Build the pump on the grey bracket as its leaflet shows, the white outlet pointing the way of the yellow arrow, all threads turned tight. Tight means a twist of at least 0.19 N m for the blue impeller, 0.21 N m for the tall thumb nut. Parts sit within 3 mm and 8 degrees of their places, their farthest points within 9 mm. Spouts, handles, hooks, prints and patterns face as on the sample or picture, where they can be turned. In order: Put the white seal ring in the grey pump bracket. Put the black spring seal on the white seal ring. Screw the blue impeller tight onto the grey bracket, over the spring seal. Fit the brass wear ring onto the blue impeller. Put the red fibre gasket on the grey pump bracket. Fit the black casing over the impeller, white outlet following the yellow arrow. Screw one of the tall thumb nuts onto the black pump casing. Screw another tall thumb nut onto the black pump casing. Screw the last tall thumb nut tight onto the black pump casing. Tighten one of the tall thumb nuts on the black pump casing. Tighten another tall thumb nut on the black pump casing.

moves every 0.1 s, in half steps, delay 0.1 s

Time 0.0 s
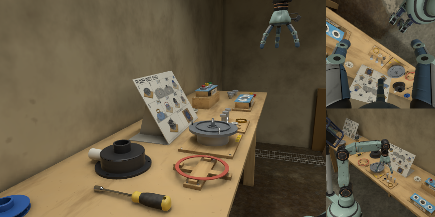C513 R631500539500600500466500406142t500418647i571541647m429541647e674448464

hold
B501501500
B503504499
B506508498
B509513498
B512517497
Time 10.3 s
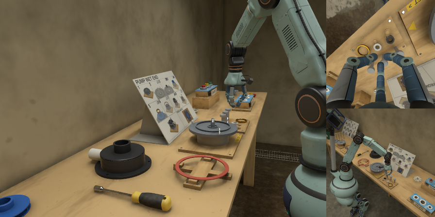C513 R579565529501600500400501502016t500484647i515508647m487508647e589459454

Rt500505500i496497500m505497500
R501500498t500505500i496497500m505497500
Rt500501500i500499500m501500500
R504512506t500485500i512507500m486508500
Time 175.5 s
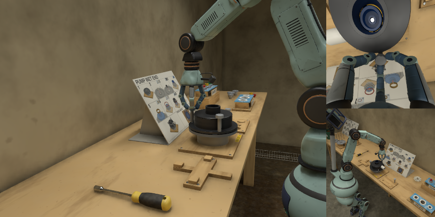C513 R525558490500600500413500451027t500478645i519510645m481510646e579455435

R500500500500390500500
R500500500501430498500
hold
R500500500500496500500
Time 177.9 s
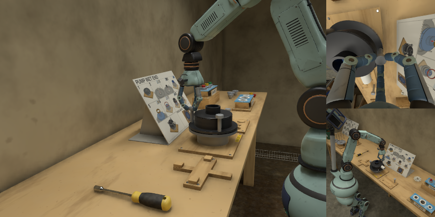C513 R525558490500600500463500593022t500481645i517510645m484509645e579455435

R500498500500612500500
R500498500499610502500
R500498500500608500500m512489492
R500498500500610500500
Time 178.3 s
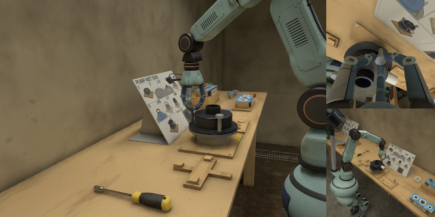C513 R525558490500600500544500590022t500481646i517510645m484509645e579455436

R498498499500612500500
R500498500500612500500
R500498500500610500500
R500498500500610500500
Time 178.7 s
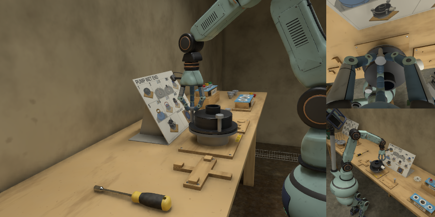C513 R525558490500600500596500528022t500481646i516510645m484509645e579455436

R500498500500610500500
R500498500500604500500
R500498500500564500500
R500498500500524500500
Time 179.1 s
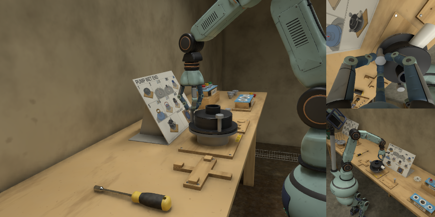C513 R525558490500600500587500450022t500481646i516510645m484509645e579455435

Rt500509496i492495496m510490494
Rt500507497i494496498m507492496
hold
Rm508492495
Ri494496497
R500498500
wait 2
R499498502500498500500t500504499i497498499m504496498
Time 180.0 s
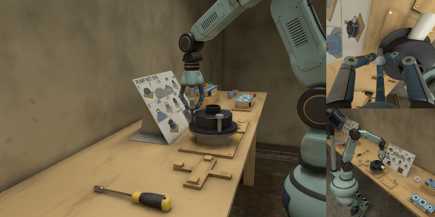C513 R525558490500600500581500442022t500480646i517510645m483508646e579455435

R499498502500496500500t500500499i499500500m501500500
R500498500500494500500t500498500i502501500m498501500
R500500500500484500500t500496500i503501500m497501500
R500500500500448500500t500497500
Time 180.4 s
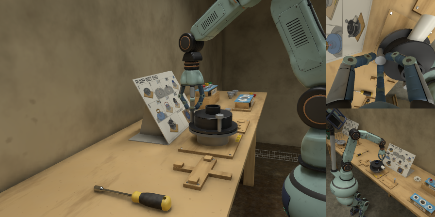C513 R525557490500600500583500445026t500478646i518511646m481510646e579455435

R500500500500410500500t500499500
R500500500500394500500t500499500i502501500m498502500
R500502500500390500500
R500502500500390500500
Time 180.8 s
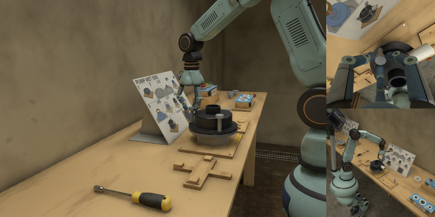C513 R525557490500600500600500508031t500476646i520512646m479511646e579455435

R500500500502390501500t500499501i501501501
R500500500502390501500i501501501
R500500500500390500500m500501500
R500500500500390500500
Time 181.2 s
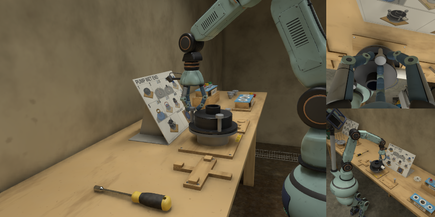C513 R525558490500600500562500578034t500475647i522513647m478512646e579455435

R500500500500390500500
R500500500500390500500
R500500500500390500500
R500500500500390500500
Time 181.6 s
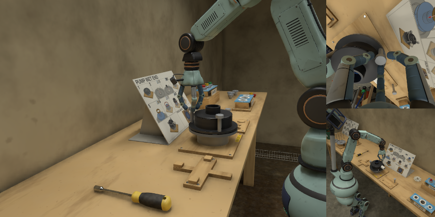C513 R525558490500600500484500599034t500475647i522513647m478513646e579455435

R500500500502390501500
R500500500502390501500
R500500500501390498500
R500500500501388498500
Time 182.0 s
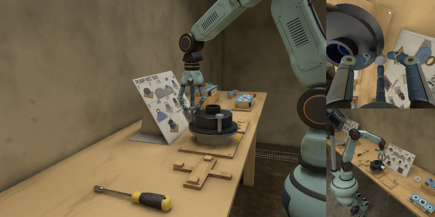C513 R525558490500600500417499556034t500475647i522513647m478513646e579455435

R500500500500388500500
R500500500500390500500
R500500500500390500500
R500500500500390500500
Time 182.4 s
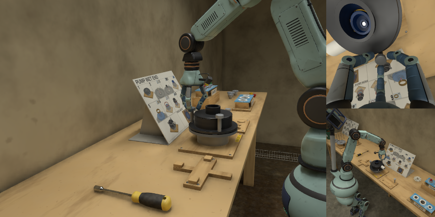C513 R525558490500600500403500475034t500475647i522513647m478513646e579455435

R500500500502390501500
R500500500502390501500
R500500500500396500500
R500500500500436500500
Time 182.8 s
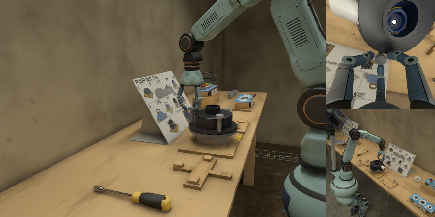C513 R525558490500600500452500412034t500475647i522513647m478513646e579455435

R500500500500478500500
hold
hold
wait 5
R500502500500502500500t500506500i495497500m504498500
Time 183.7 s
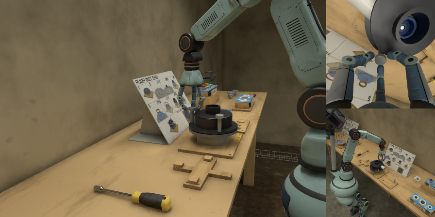C513 R525558490500600499469499405034t500475647i522513647m478513646e579455435

R500502500500504500500
R500500500500506500500t500506500i495497500m504498500
R500500500500514500500t500501500i495497500m504497500
R500500500500550500500i499499499m504497500
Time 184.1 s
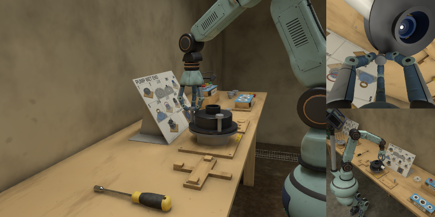C513 R525558490500600499465499406026t500480647i518511647m482511647e579455436

R500500500500590500500t500506497i493496496m505496497
R500500500500608500500t500512495i487494493m511493494
R500500500500612500500t500516493i482491491m515490491
R500498500500610500500m515489491
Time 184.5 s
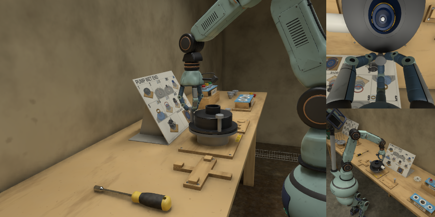C513 R525558490500600500416500446023t500481647i517509646m484511646e579455435

R500498500498610499500t500514494
R499498502498610499500t500513494
R499498502500610500500i483492491
R500498500500612500500
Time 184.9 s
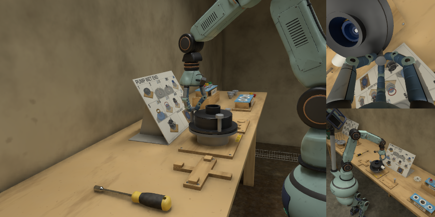C513 R525558490500600500403500526022t500481647i517509647m484511646e579455436

R500498500499610502500
R500498500500610500500i482493491m513488492
R500498500500612500500
R500498500500612500500
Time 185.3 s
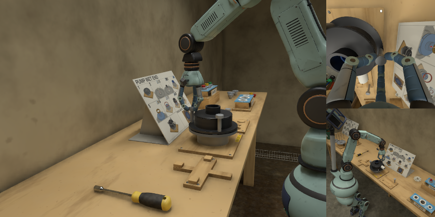C513 R525558490500600500454500589022t500481647i517509646m484511646e579455435

R500498500500612500500
R500498500500612500500
R502498501500608500500
R502498501500610500500
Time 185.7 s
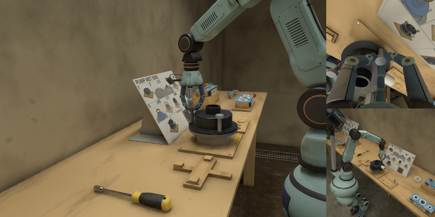C513 R525558490500600500534500594022t500481647i517509646m484511646e579455436

R500498500500612500500
R500498500500612500500
R500498500500612500500
R500498500500612500500
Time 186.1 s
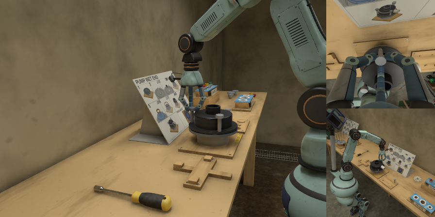C513 R524558490500600500592500539022t500481647i517509646m483511646e579455436

R500498500500612500500
R500498500500610500500
R500498500500602500500
R500498500500566500500
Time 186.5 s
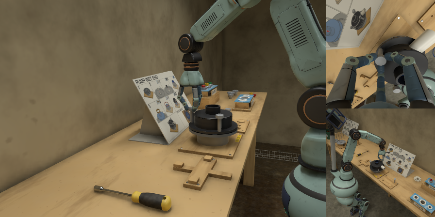C513 R525558490500600500591499459022t500481647i517509646m483511646e579455436

R500498500500524500500i482493491m514487491
Rt500511495i484495493m511489493
Rt500509496i487496494m509490494
hold
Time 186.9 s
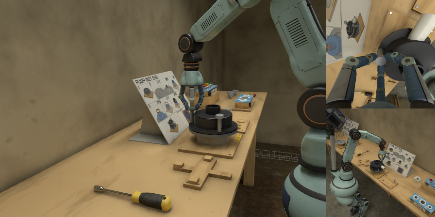C513 R525558491500600500581500442022t500481647i516510647m483510646e579455436

hold
R501496498
R499496497
hold
Rt500511495i486494493m512490493
Rt500512495i485493492m514490492
Rt500513494i483492491m515489491
Rt500507497i491496496m508494496
R499496497500498500500t500499500i500500501m499500500
R499496497500494500500t500498500i502501500m498501500
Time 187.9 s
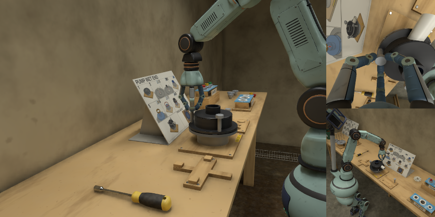C513 R525558491501600500581499442023t500481647i516510647m483510646e579455436

R501498498499492502500t500496500i503502500m496502500
R501500498500468500500t500495500i504503499m495503500
R500500500500428500500i504502499m497502500
R500500500500400500500i502501499
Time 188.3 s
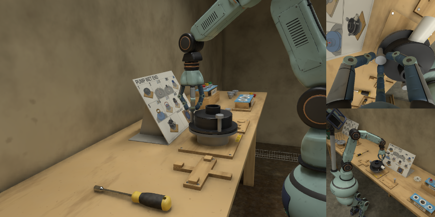C513 R525558490500600500588500452031t500477647i520512647m479512646e579455435

R500500500500390500500i501500500
R500500500500390500500
R500500500500390500500
R500500500502390501500
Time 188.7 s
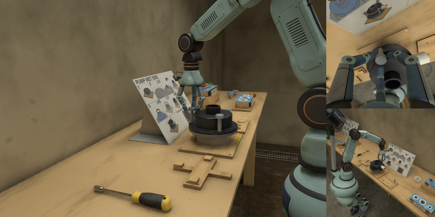C513 R525558490500600500596500528035t500474647i522513646m478513646e579455435

R500500500502390501500
R500500500500390500500
R500500500500392500500
R500500500500392500500
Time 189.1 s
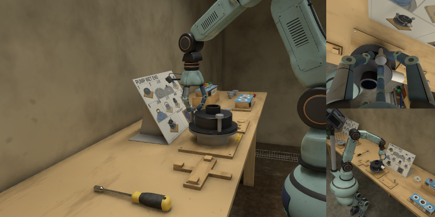C513 R525558490500600500544500590035t500474647i522513647m478513646e579455435

R500500500500388500500
R500500500500388500500
R500500500500388500500
R500500500500390500500
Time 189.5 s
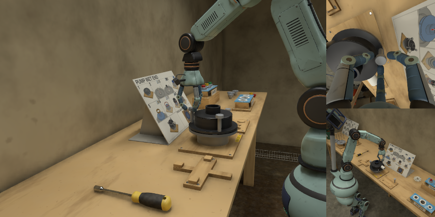C513 R525558490500600500464500593035t500474647i522513647m478513646e579455435

R500500500500390500500
R499500502502388501500
R499500502502388501500
R500500500501390498500
